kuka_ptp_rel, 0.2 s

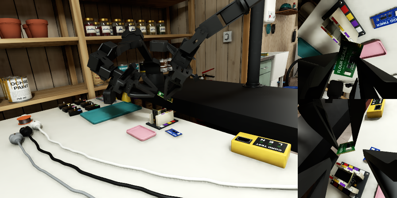R joints 38 54 47 56 93 85, 382 -6 122, -64 56 -54, 72 68 -15, 46. L joints 56 19 100 5 28 8, 349 26 113, 28 -48 -83, 72 67 -15, 27. Camera 680 455 248, -51 -82 -26, -83 54 -9

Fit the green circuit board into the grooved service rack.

R: PTP_REL {A1 0.91, A2 -0.39, A3 1.31, A4 0.23, A5 -1.42, A6 -0.40}
R: GRIP(46.3)
L: GRIP(24.3)
